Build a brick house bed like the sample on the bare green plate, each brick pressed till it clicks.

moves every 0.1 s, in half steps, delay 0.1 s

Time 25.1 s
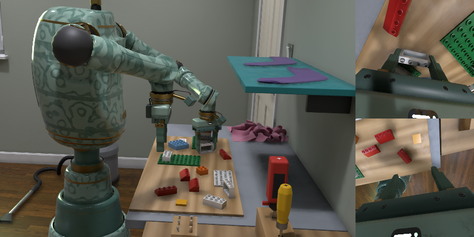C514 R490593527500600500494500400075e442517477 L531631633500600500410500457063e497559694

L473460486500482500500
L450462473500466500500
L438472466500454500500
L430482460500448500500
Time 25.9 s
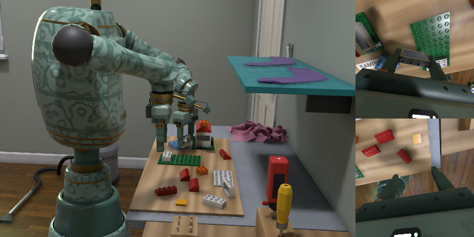C514 R490593527500600500494500400075e442517477 L508620619500600500450500413063e499556692

L429498458500446500500
L436502462498450500500
L452504473498464500500
L469506484500478500500
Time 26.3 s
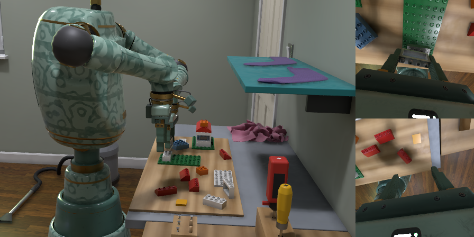C514 R490593527500600500494500400075e442517477 L493620610500600500485500401063e500557683

L485504491500488500500
hold
hold
hold
L500504502498502502500
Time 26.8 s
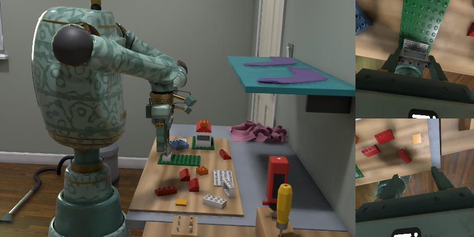C514 R490593527500600500494500400075e442517477 L490621609500600500493500400063e500558680

L500510502498502504500
L500512500
L500510500
L500508500
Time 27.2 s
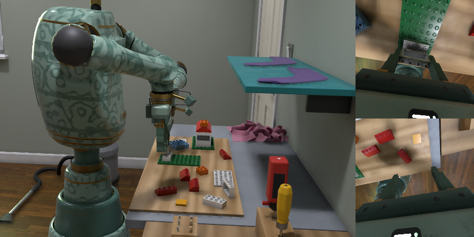C514 R490593527500600500494500400075e442517477 L490622609498600499492499400063e499559681

L500506502
L502504502
hold
L502504504
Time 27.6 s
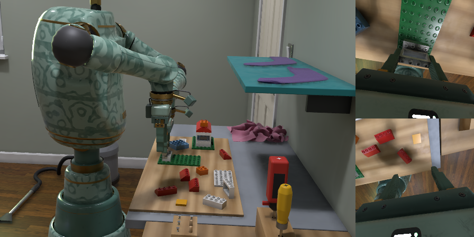C514 R490593527500600500494500400075e442517477 L490624609498600499492499400063e499560681

L498502504
hold
L496502502
L496502498
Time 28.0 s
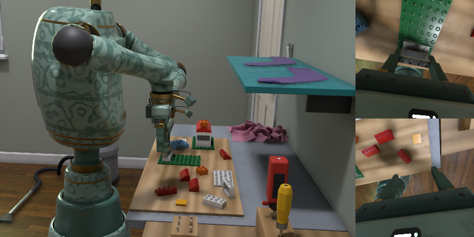C514 R490593527500600500494500400075e442517477 L490624609498600499492499400063e499560682

hold
L498500496
L500500496
L502500498
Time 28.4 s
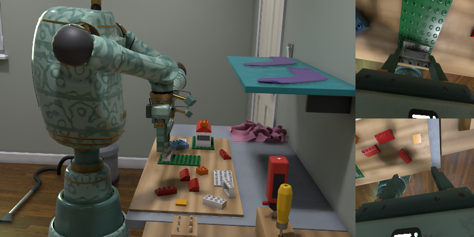C514 R490593527500600500494500400075e442517477 L490624609499600499492499400063e499560681

L502500502
L500502502
L498502502
L496504502
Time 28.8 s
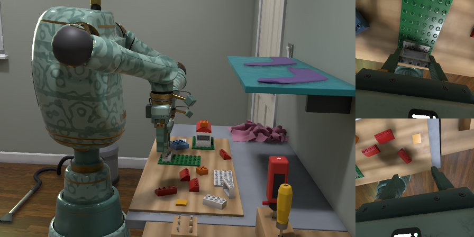C514 R490593527500600500494500400075e442517477 L491624609498600499492499400063e499560681

L496508502
L496512502
L496514502
L496514504
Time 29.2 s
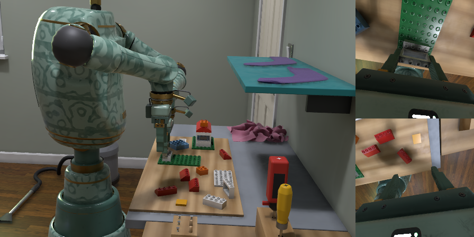C514 R490593527500600500494500400075e442517477 L490624609499600499492499400063e498560681

L496516504
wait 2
L498508502
L498502502500500502511
L500500500
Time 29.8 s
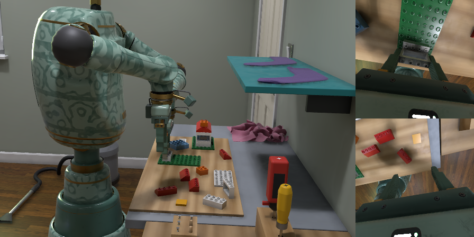C514 R490593527500600500494500400075e442517477 L490625609499600499492499400063e498560681

L498502502500500500500
L498502500
L500498500
L500486500
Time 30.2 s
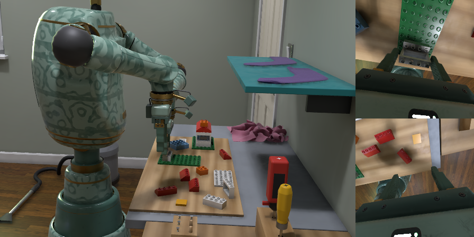C514 R490593527500600500494500400075e442517477 L490625609499600499492499400074e498560681

L500472502
L503452512500494500500
L508438526500488500504e516462525
L515456549500476500500e505472550
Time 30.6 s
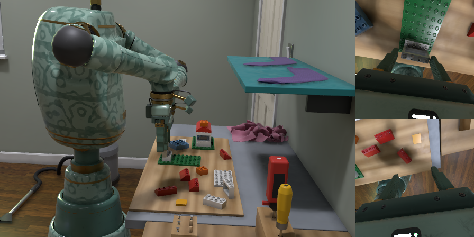C514 R490593527500600500494500400075e442517477 L491619610499600499494499400074e501556682

L520484573500464500500
L523504583502460500500
L525514581502462500500
L525524579500462500500
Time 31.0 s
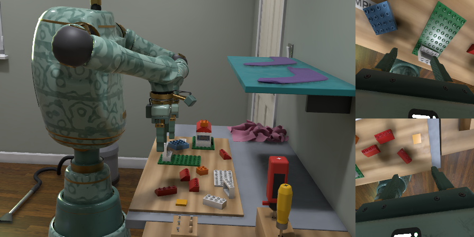C514 R490593527500600500494500400075e442517477 L495614624499600499518499402078e500551697

L523530577500462498500
L522532573502464498500
L520530565502468500500
L515520547500476500500
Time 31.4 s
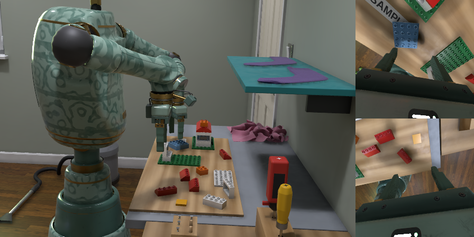C514 R490593527500600500494500400075e442517477 L501620641500600499545500411078e492552712

L508512530500486500500
L503506514
L500502504
hold
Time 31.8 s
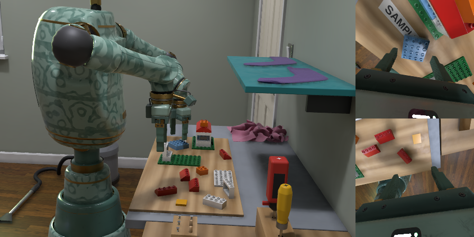C514 R490593527500600500494500400075e442517477 L503623648500600500555500417078e488552718

hold
L500510502500498500500
L502524502
L500534502
L500538500
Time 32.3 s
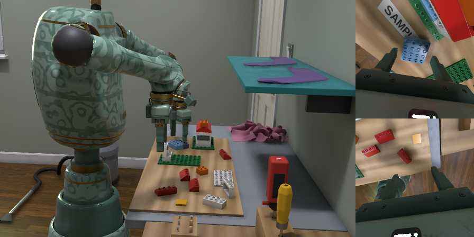C514 R490593527500600500494500400075e442517477 L503625649500600500556500417078e488553717

L500530500
L500516500
hold
L498502500
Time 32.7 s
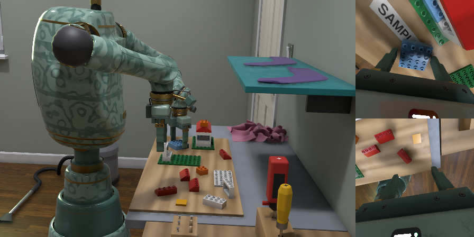C514 R490593527500600500494500400075e442517477 L503632649500600500556500417078e486557716

L498500500500500500460
L500500500500500500460
L500498500500500500460
L500498500500500500490
